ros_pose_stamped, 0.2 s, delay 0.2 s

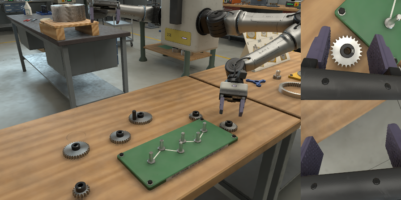R 543 45 355, 25 38 -89, 92 -37 10, 94. L 338 563 75, 64 46 -62, 58 -81 0, 56. Base. Camera 1041 1018 493, -54 -72 -43, -80 60 -1
right_pose: {position: {x: 0.5426, y: 0.0450, z: 0.3550}, orientation: {x: -0.800, y: -0.553, z: -0.216, w: 0.088}}
right_gripper: {position: 0.0940}
left_pose: {position: {x: 0.3385, y: 0.5625, z: 0.0749}, orientation: {x: -0.856, y: -0.274, z: -0.417, w: 0.133}}
left_gripper: {position: 0.0556}
base: {forward: 0.0000, left: 0.0000, turn_left: 0.000}

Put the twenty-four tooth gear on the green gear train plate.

right_pose: {position: {x: 0.5426, y: 0.0449, z: 0.3550}, orientation: {x: -0.800, y: -0.553, z: -0.216, w: 0.088}}
left_pose: {position: {x: 0.3395, y: 0.5628, z: 0.0419}, orientation: {x: -0.856, y: -0.274, z: -0.417, w: 0.133}}
left_gripper: {position: 0.0416}
